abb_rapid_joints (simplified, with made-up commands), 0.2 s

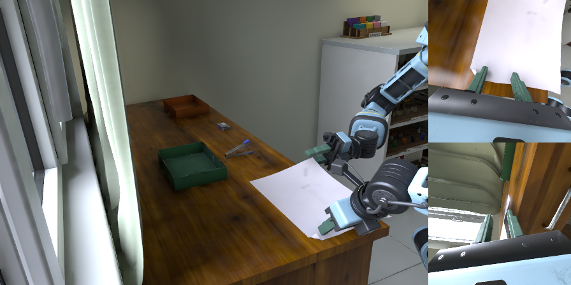R joints 58 39 -70 113 123 42 -15, 529 -77 35, 91 42 0, 15 -32 -94, 30. L joints 93 62 -78 106 91 -45 -30, 528 224 16, 26 -57 -78, -91 -42 0, 50. Torso joints 341. Base. Camera 724 878 492, 7 -92 -38, -100 -5 -6
T_ROB_R: MoveAbsJ [57.8,38.8,-69.8,113.5,123.2,42.5,-15.0], v10, fine, tool0;
T_ROB_R: g_MoveTo 29.9;
T_ROB_L: MoveAbsJ [92.5,61.9,-78.3,106.2,91.2,-45.0,-29.8], v10, fine, tool0;
T_ROB_L: g_MoveTo 49.7;
Set_torso [341.0];
Set_base [0.0,0.0,0.0];

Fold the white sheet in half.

T_ROB_R: MoveAbsJ [59.1,36.2,-69.2,109.3,123.2,40.7,-13.8], v150, fine, tool0;
T_ROB_R: g_MoveTo 11.9;
T_ROB_L: MoveAbsJ [92.5,61.9,-78.4,106.2,91.0,-45.0,-29.6], v20, fine, tool0;
T_ROB_L: g_MoveTo 49.8;
Set_base [0.2,-0.1,0.0];
